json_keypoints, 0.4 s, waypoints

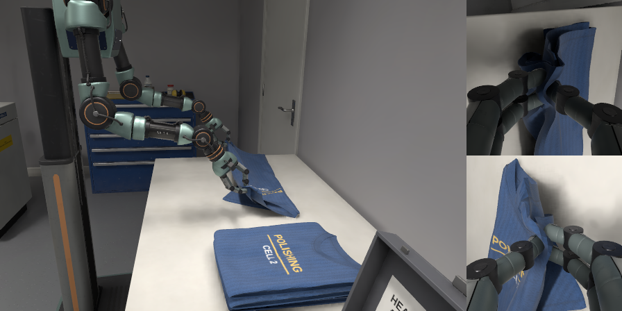R 531 -290 98, 62 -3 -79, -76 -29 -58, 0, tips 0 -7 145, 12 7 146, -12 7 146. L 586 286 98, 61 -3 -79, 77 -20 61, 0, tips 0 8 145, 12 -5 146, -12 -5 146. Base. Camera 254 -1328 559, 21 93 -31, 98 -22 2
{"right": {"points": [457.3, -286.1, 192.9, 538.9, -286.6, 104.3, 523.7, -292.5, 92.7], "thumb": [0.0, -7.3, 145.1], "index": [11.5, 7.4, 146.0], "middle": [-11.5, 7.3, 146.0]}, "left": {"points": [512.7, 289.7, 193.0, 594.1, 284.2, 104.5, 578.7, 288.2, 92.4], "thumb": [0.0, 8.4, 145.2], "index": [11.5, -4.9, 146.2], "middle": [-11.5, -4.7, 145.9]}, "base": [0.0, 0.0, 0.000]}

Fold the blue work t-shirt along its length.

{"right": {"points": [425.0, -285.3, 165.4, 510.9, -285.6, 81.0, 496.4, -291.7, 68.6], "thumb": [0.0, 19.6, 128.4], "index": [11.5, -12.2, 135.4], "middle": [-11.5, -13.6, 134.9]}, "left": {"points": [482.9, 290.8, 165.4, 568.8, 285.5, 81.2, 554.0, 289.0, 68.3], "thumb": [0.0, -19.6, 127.6], "index": [11.5, 16.3, 134.9], "middle": [-11.5, 15.5, 134.7]}, "base": [-0.1, 0.0, 0.000]}
